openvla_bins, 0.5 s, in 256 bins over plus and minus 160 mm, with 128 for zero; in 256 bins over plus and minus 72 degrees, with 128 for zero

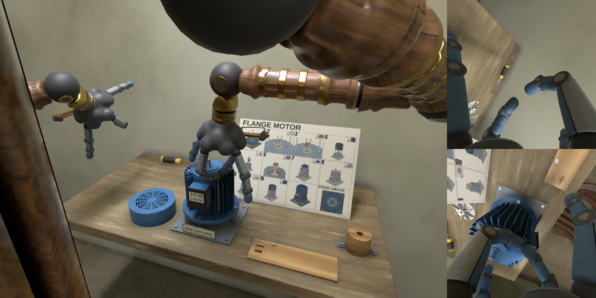R -16 78 782, -9 84 53, -71 32 -62, 3, tips 0 -10 163, 116 0 176, 0 13 161, -116 0 177. L -397 -101 976, 6 21 98, -90 -41 14, 24, tips 0 22 163, 144 0 160, 0 -22 163, -146 0 157. Base. Camera 569, -2 -92 -39

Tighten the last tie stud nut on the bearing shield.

129 126 128 128 128 128 5 128 110 145 128 128 128 127 154 154 128 128 128 128 128 128 128 128 128 32 128 128 128 128 128 128 128 128 128 128 128 128 128 128 128
